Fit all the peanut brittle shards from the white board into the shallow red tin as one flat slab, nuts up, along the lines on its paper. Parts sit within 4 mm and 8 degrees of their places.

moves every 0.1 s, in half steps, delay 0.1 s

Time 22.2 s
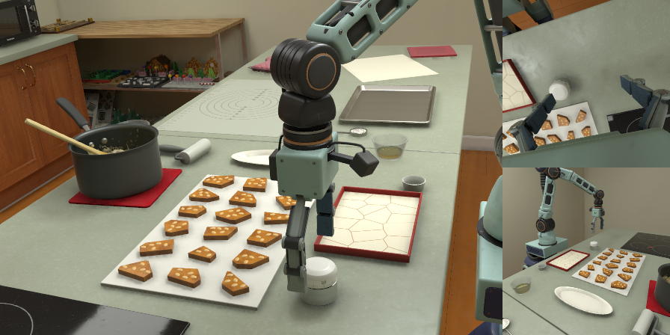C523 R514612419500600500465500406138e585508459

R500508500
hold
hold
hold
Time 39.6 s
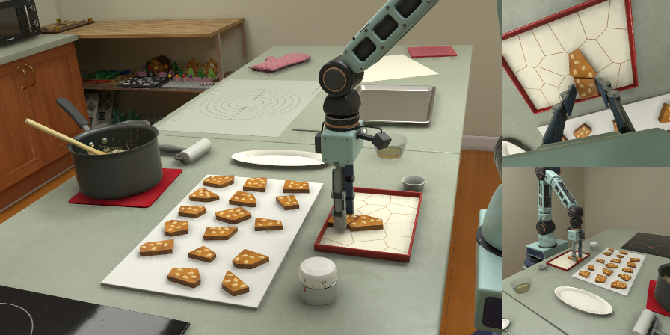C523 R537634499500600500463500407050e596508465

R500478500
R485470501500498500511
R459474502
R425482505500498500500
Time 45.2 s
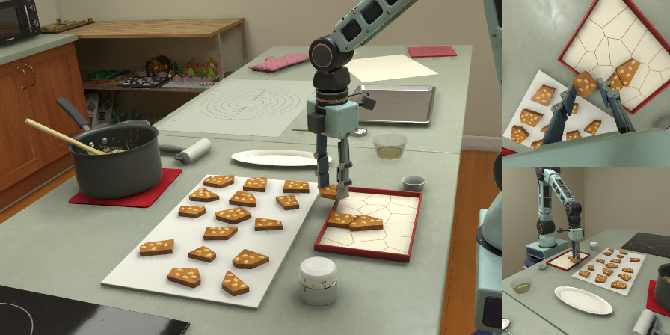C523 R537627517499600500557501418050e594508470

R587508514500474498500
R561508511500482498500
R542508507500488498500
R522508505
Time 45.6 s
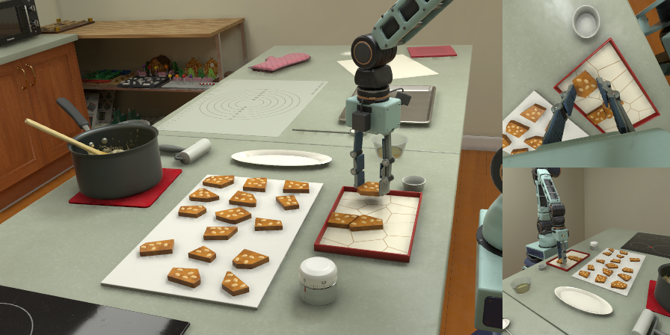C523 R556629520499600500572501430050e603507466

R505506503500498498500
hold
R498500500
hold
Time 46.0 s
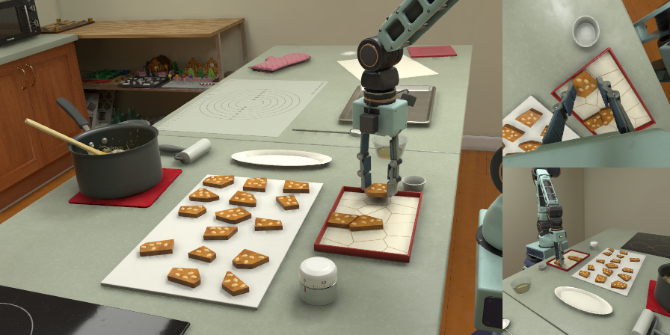C523 R559630521500600500574500432050e603507467

hold
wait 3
R498502500
R498506500502498500500
R500512500
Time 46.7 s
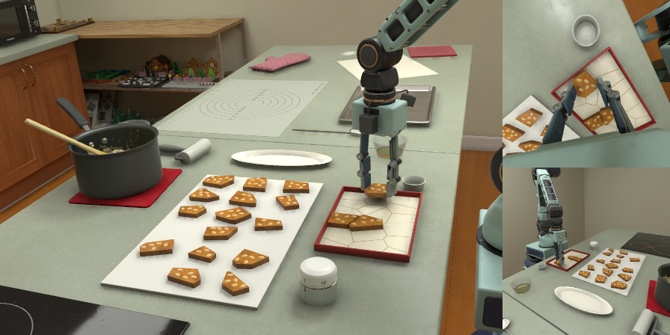C523 R559630521500600500574500432050e603507467

R500516498
R500516500
R500516500
hold
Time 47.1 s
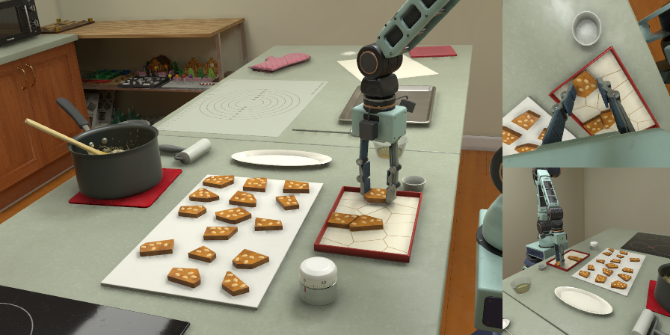C523 R559634521500600501574501433050e602507468

R502502502
hold
R500500500
R498500500500500500510
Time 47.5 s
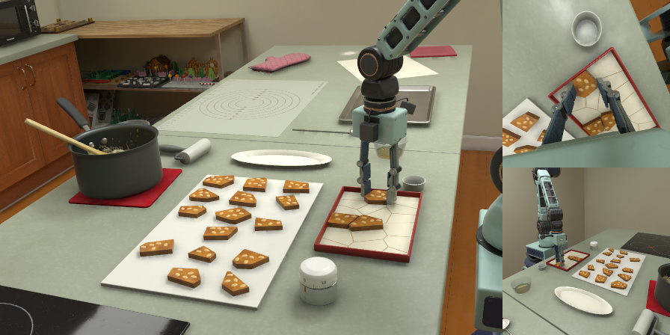C523 R559634521500600501574501433050e601507468

R500500500500500500508
R500500500
hold
R500498500
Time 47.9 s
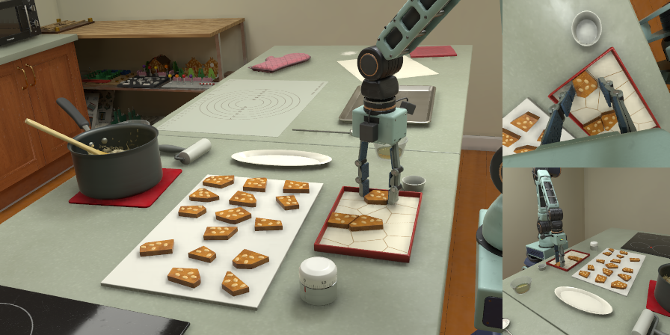C523 R559634521500600501574501433058e601507468

R500484500
R496472501500500500512
R476472509
R450480522498502500500
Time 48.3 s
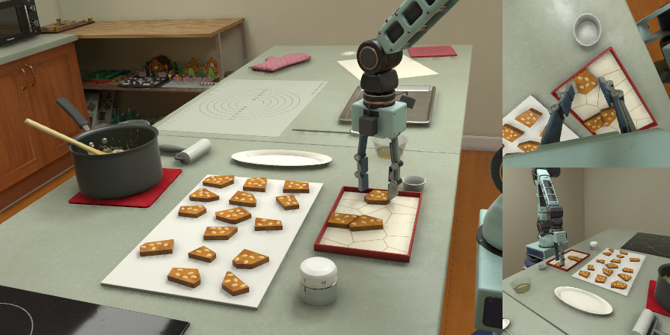C523 R558630521500600501574501433063e603507467

R423484535498504500500
R403486543500506500500
R397488544
R394490545502504502500
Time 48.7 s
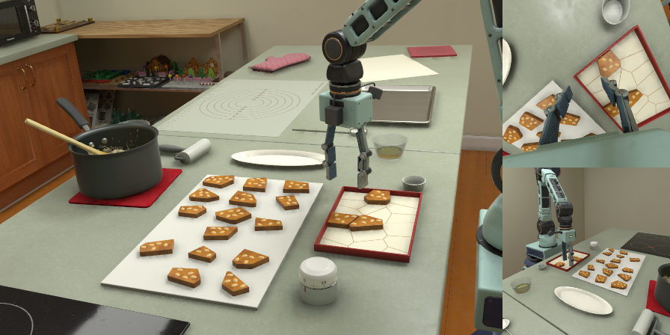C523 R540627529500600500572500431070e593509474

R396492546502506502500
R394494545e425536535
R394496545500504502500
R397496544502506502500
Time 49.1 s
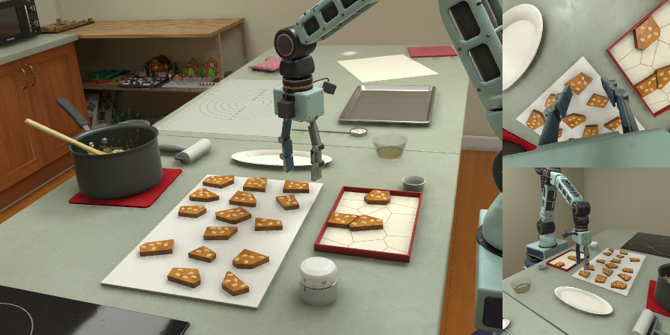C523 R514625540500600500569500428070e572519485

R398496546502504502500
R394498547502504502500
R396502548502504502500
R396502546502504502500
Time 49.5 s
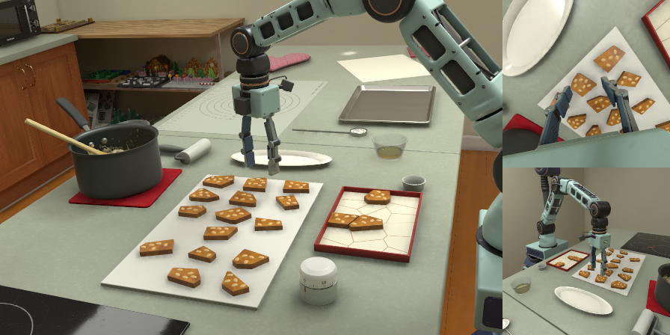C523 R494624549500600500567500426070e560529492

R405504541502504502500
R419506536502504502500
R444506525
R461506518502502502500
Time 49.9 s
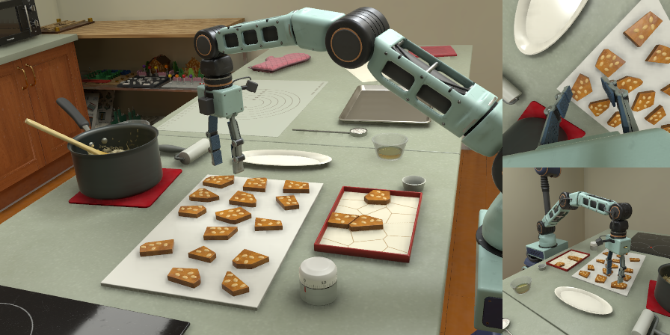C523 R474626557500600500565500424070e544553503

R480506510
R495508505
hold
R500500500
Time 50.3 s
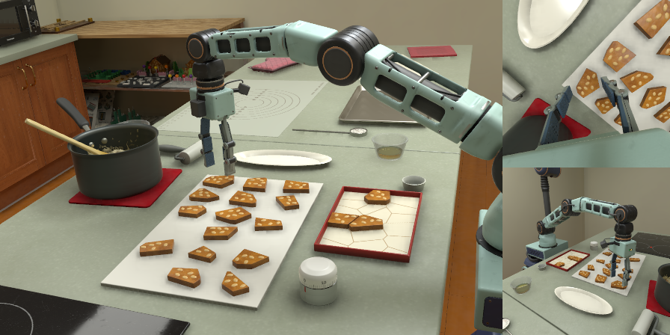C523 R472627559500600501564501424070e542557505

hold
hold
hold
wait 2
R500516500
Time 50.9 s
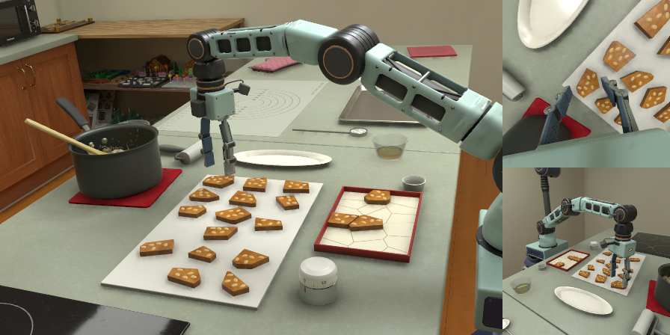C523 R472627558499600501565501424070e542557505

R500532500
R500532500
R500522500
R500512500
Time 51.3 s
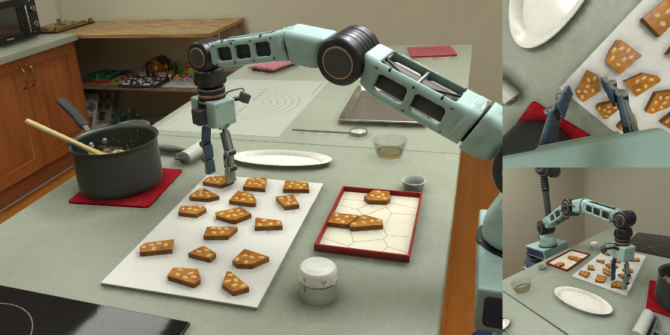C523 R472632559499600501565501424070e542557505

R500506500500500500484
R500502500
hold
hold
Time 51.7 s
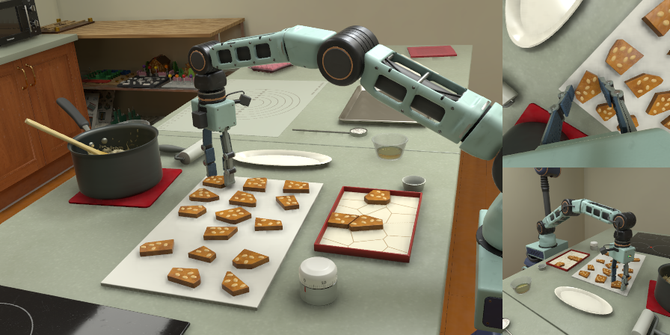C523 R472634558499600501565501424058e542557505

R500498500
R500484500
R503470496
R519470479500498500500
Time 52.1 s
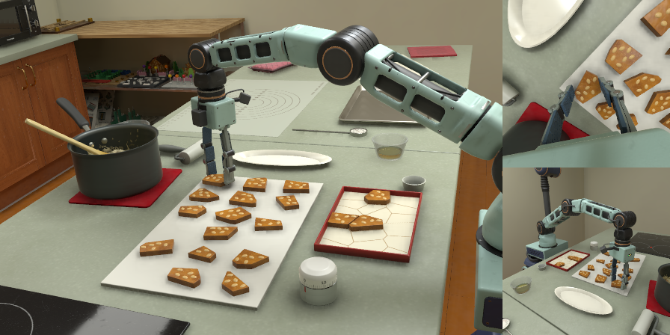C523 R472631558499600501565501424058e542557505

R537482459
R559486435500496500500
R572490419e555398434
R580492411498496498500
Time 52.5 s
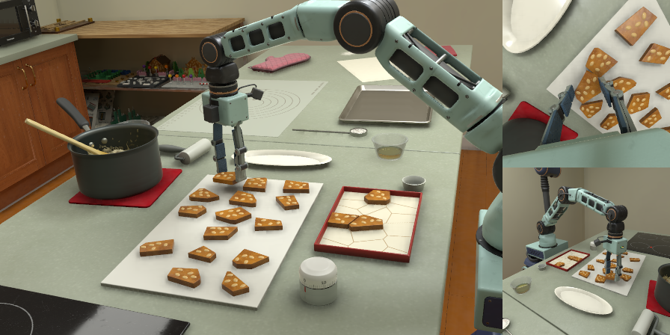C523 R483627545498600501566502425058e552535493

R580494411498496498500
R580498411498496498500
R580498411498494498500
R580500411497494495500
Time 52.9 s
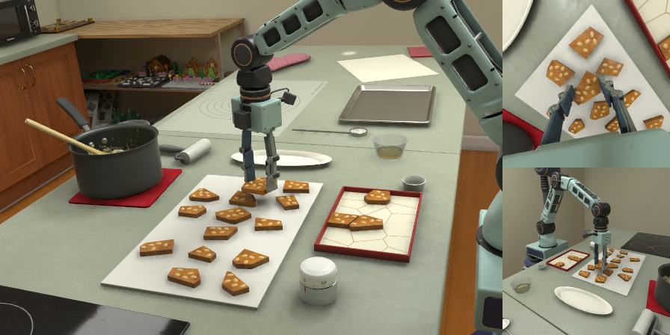C523 R498626528498600501568502427058e563523483

R580500413497496495500
R581500409498496498500
R578500410498496498500
R580502413498496498500
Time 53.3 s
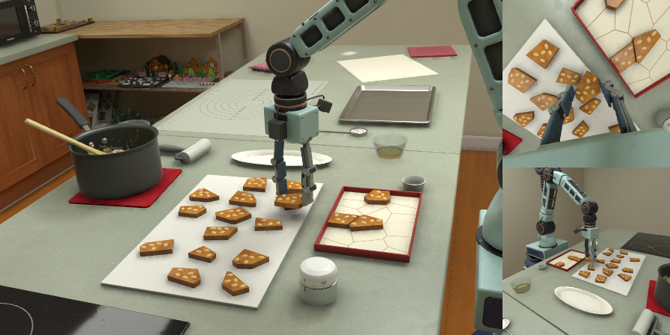C523 R516626509499600501571502430058e580513472

R577504414498496498500
R578504412498496498500
R578504412498496498500
R569506423498496500500
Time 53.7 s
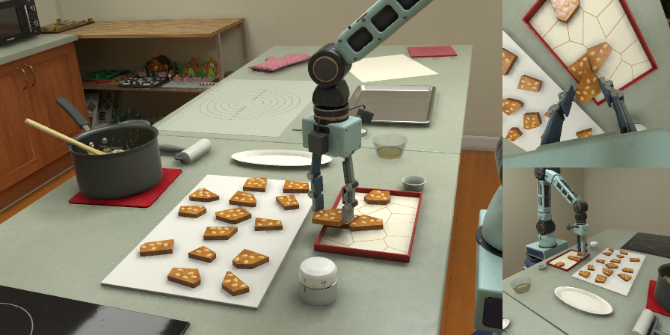C523 R535627488499600501573502432058e603507462

R559508435498496498500
R540508453
R525508470
R513508484498498500500
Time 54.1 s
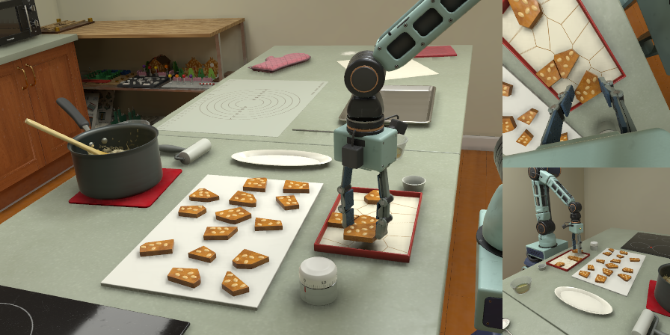C523 R544629477499600501575501434058e612507459

R503506495
hold
hold
R500500500
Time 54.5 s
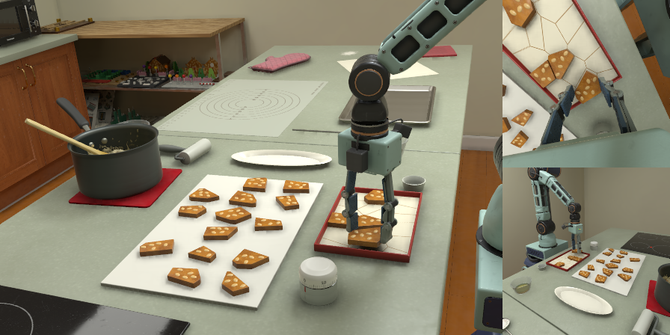C523 R545630476499600500575501434058e613507459

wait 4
R500502502500502500500
R502506502
R502512500
R500516500
R498518500
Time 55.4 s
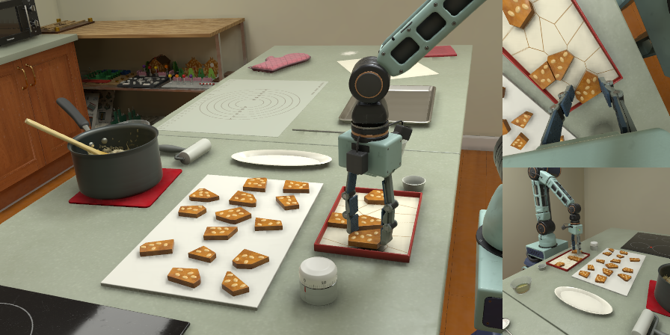C523 R545631476500600500575501433058e612507459

R500514498
R500508498
hold
R500502500
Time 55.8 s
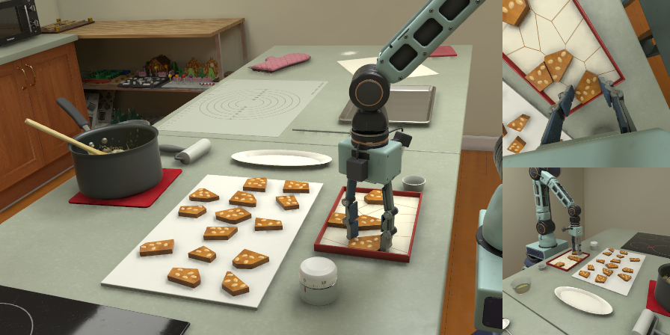C523 R545634476499600501575501433058e610507460

hold
R500502500498500500510
R500502500498500500508
R500502500
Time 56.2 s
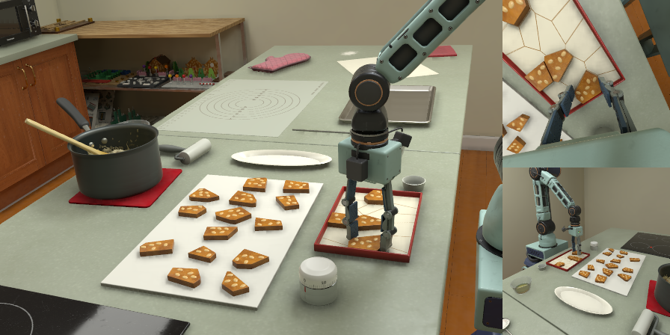C523 R545634476500600500575500434060e610507460

hold
R500498500
R500484500
R496470499500498500485
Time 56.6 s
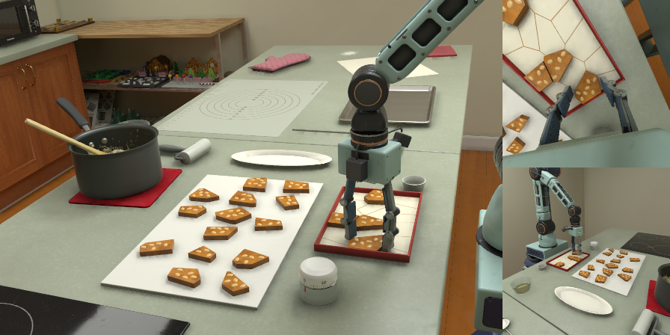C523 R545633476500600500575500434066e611507459

R473470494500484500500
R443478488500466500500
R414484482500450500500
R394484478500438500500
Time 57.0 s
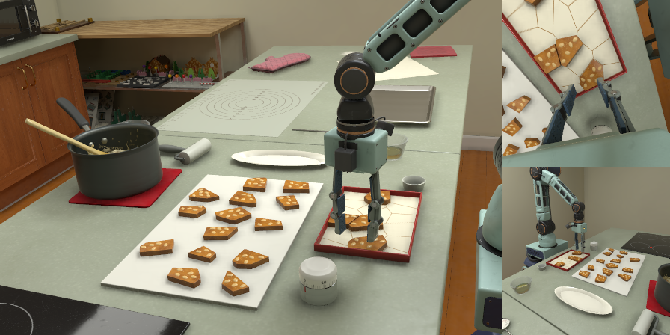C523 R537628474500600500585500448051e609507460

R385486474500430500500
R385490474500428502500
R386492476500430502500
R383492475500430502500e412526502
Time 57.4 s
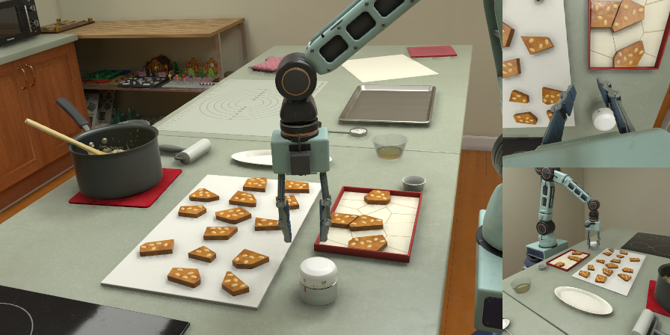C523 R512625469500600500600500498051e589509462

R383496473500430502500
R385496474499430504500
R386498478499430504500
R388500478500432502500
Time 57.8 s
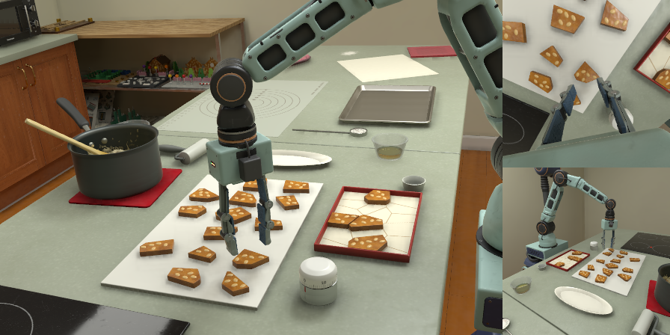C523 R484624462500600500584500554051e564519464

R398504479500438502500
R414506482499448504500
R437506487499462504500
R457508491500474502500
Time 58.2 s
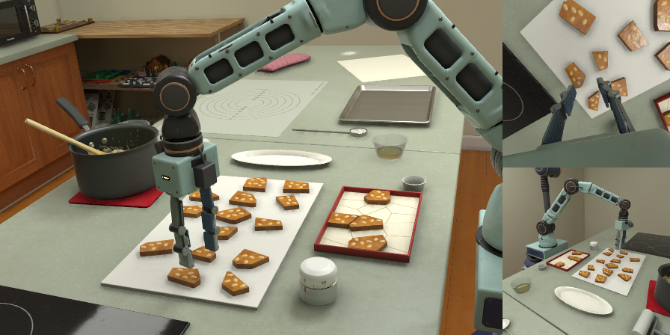C523 R465625458500600500556500583051e549530465

R478510495500488502500
R494506501
hold
hold
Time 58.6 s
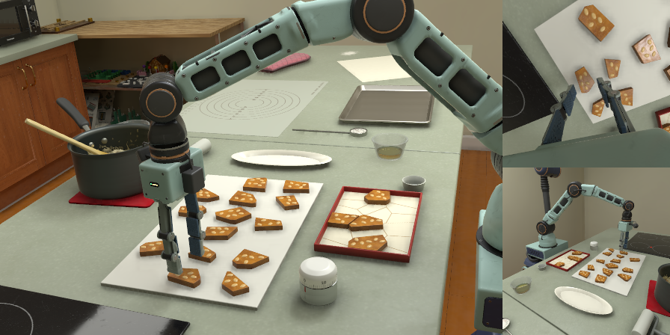C523 R462627458500600500551500586051e546532465

hold
hold
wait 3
R500518498
R500534498
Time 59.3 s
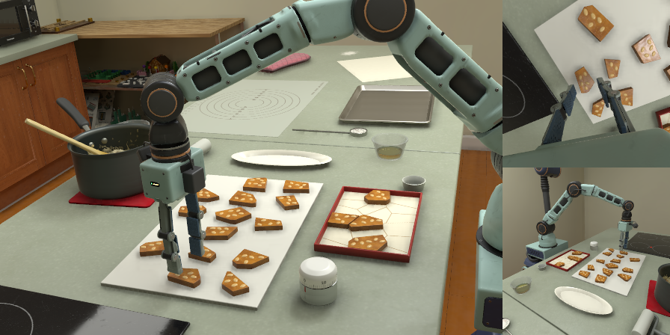C523 R462627458499600500552501586051e547532465

R500534498
R500522500
R500512500
R500506500500498500484
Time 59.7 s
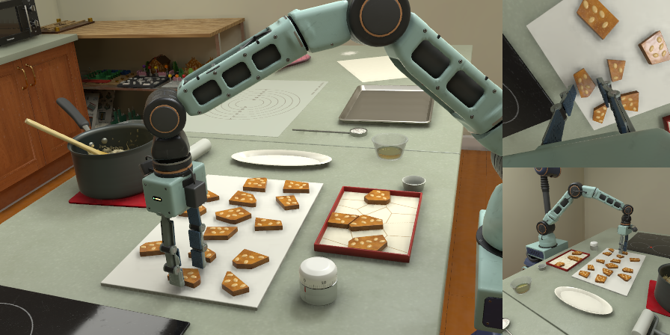C523 R462633457499600500552500586051e545534466

hold
hold
hold
R500498500
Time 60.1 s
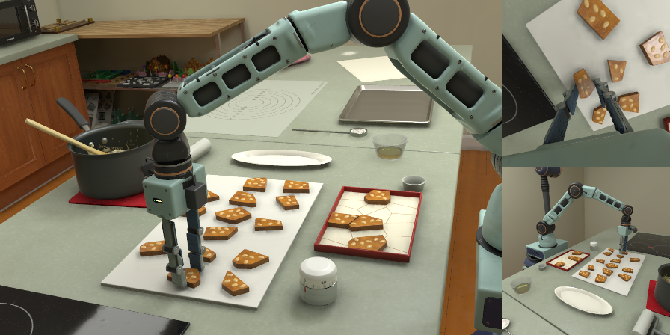C523 R462634458500600500551500586040e545534466

R500484500500500500495
R504470503500504500500
R520472510502518500500
R539482518502534500500
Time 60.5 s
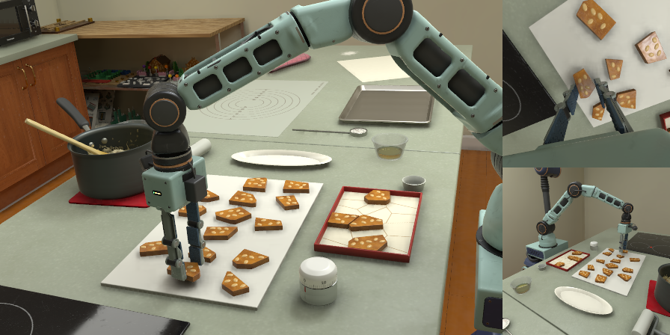C523 R464629458499600500556500583040e547531466

R559490529500552500500
R576492536498566500500
R583494542500572500500e563454491
R583494542500574498500e562460488
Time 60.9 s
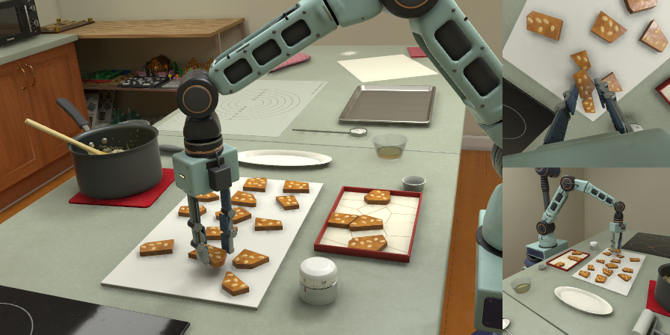C523 R477628465498600500584501555040e557524466

R582496538500572498500
R582496540500572498500
R582496540500572498500
R582498540498572498500
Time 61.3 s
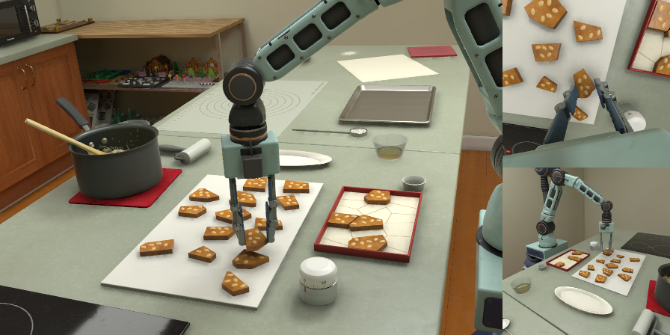C523 R497627475499600501600501496040e574514464

R584498540498574498500
R583498542500574498500
R582498540500572498500
R582500540500572498500
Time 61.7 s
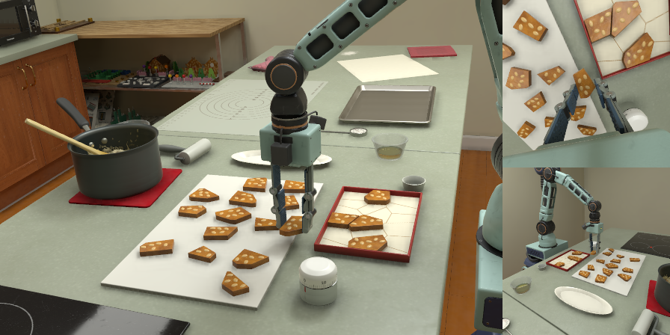C523 R513626483499600500586501449040e585510464

R581500542500572498500
R581500542500572498500
R582502540500572498500
R584502540500574498500
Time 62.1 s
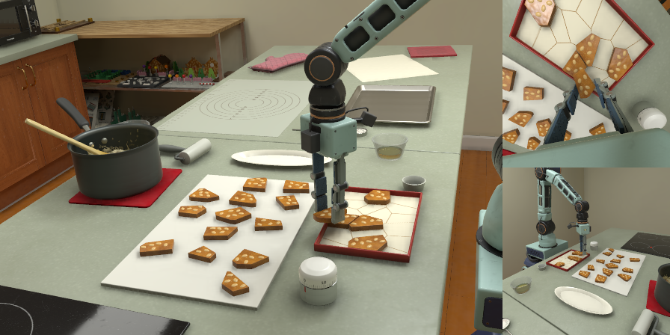C523 R534627493499600500539501408040e601507463

R582502540500572498500
R583504542500574498500
R583504542500572498500
R582504540500570498500
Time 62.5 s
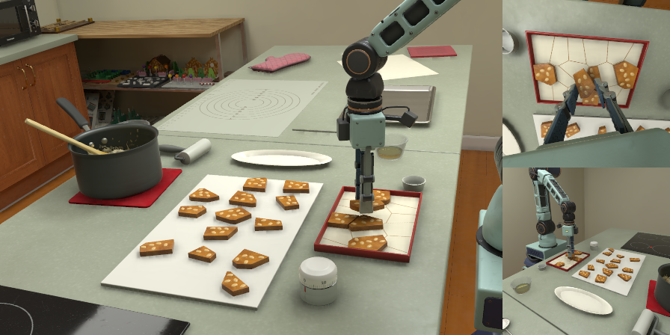C523 R552627502499600500485500401040e612507462

R572506536500564498500
R559506531500554498500
R544506524500540498500e520500502
R530506514500526498500
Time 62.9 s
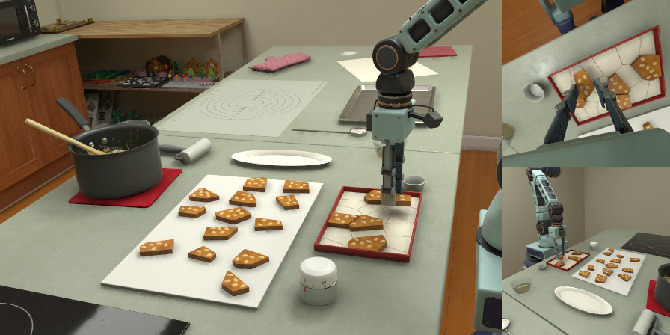C523 R565629508499600500449500414040e617507460

R515508507
R504508503502504498500
hold
hold
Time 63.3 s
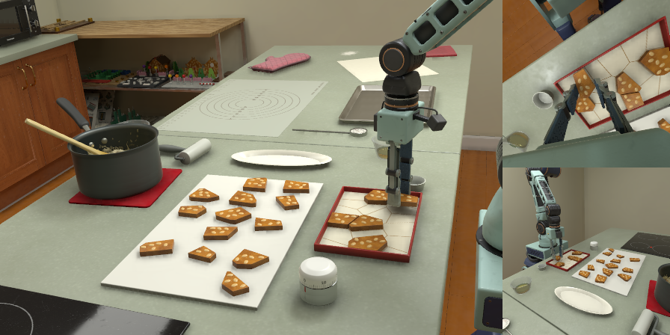C523 R567630510500600501442501419040e618507461

hold
R500500500
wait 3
R498502498
R496504497498498502500
R498510498
R500514500
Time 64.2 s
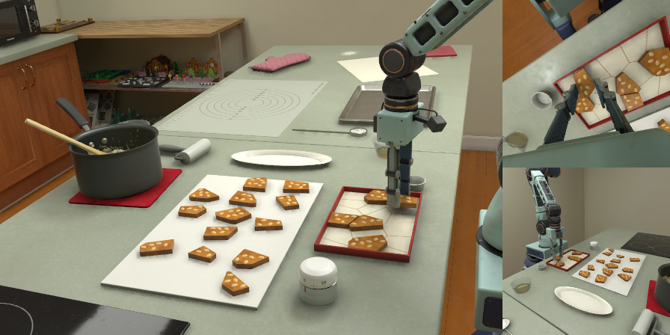C523 R567631509500600500442500418040e617507461

R502516500
R502516502
R502510502
hold
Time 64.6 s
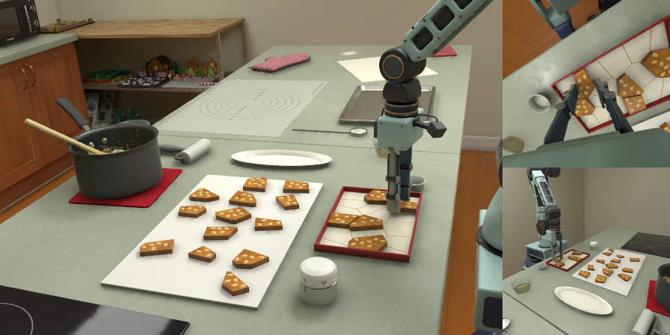C523 R567634509499600500443499418040e614507462

R500500500
hold
R500500500500500500510
R500500500500500500508
hold
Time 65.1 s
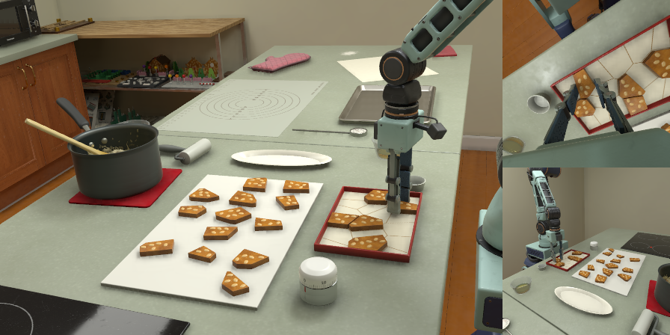C523 R567634509499600500442500418044e614507462

hold
R500498500
R500484500
R496470499500502500519
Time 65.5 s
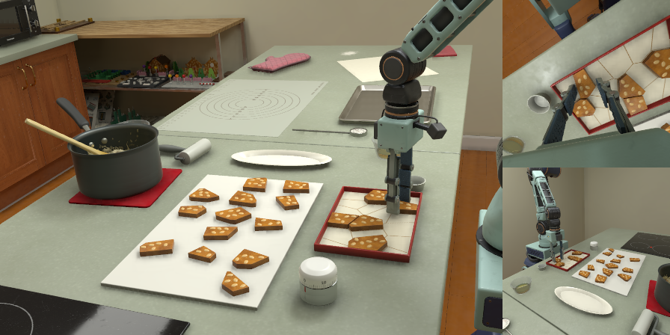C523 R567633510499600500442500418048e615507462

R475470495500510500500
R445478490500520500500
R417482487500530500500
R399482485500536500500
